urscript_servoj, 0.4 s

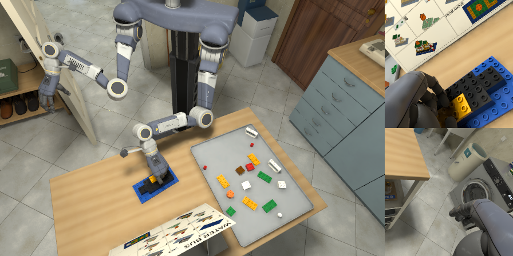R joints -8 64 65 103 -28 -108 -67, 470 -401 1041, 0 0 -100, 100 0 0, 96, tips 15 -12 123, 21 106 124, 4 106 125, -13 107 122, -28 104 102. L joints 5 44 -44 69 -10 -100 83, 585 146 887, 1 1 -100, -58 -81 -2, 8, tips 18 -30 106, 18 -63 108, 7 -45 63, -10 -43 57, -22 -42 51. Torso joints 620. Base. Camera 912 404 1845, -55 -18 -82, -36 93 4
servoj([-0.1428, 1.1155, 1.1261, 1.7973, -0.4919, -1.8898, -1.1690]) # right
rq_move(0) # right
set_thumb([0.015, -0.012, 0.123]) # right
set_index([0.021, 0.106, 0.124]) # right
set_middle([0.004, 0.106, 0.125]) # right
set_ring([-0.013, 0.107, 0.122]) # right
set_little([-0.028, 0.104, 0.102]) # right
servoj([0.0852, 0.7617, -0.7621, 1.2110, -0.1684, -1.7461, 1.4533]) # left
rq_move(233) # left
set_thumb([0.018, -0.030, 0.106]) # left
set_index([0.018, -0.063, 0.108]) # left
set_middle([0.007, -0.045, 0.063]) # left
set_ring([-0.010, -0.043, 0.057]) # left
set_little([-0.022, -0.042, 0.051]) # left
set_torso([0.620])
set_base([0.000, 0.000, 0.0000])

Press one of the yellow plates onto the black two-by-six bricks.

servoj([-0.1432, 1.1149, 1.1263, 1.7968, -0.4918, -1.8890, -1.1685]) # right
servoj([0.0849, 0.7636, -0.7612, 1.2117, -0.1667, -1.7511, 1.4503]) # left
rq_move(220) # left
set_thumb([0.018, -0.027, 0.107]) # left
set_index([0.018, -0.065, 0.108]) # left
set_little([-0.021, -0.042, 0.052]) # left
set_base([0.000, 0.000, -0.0001])
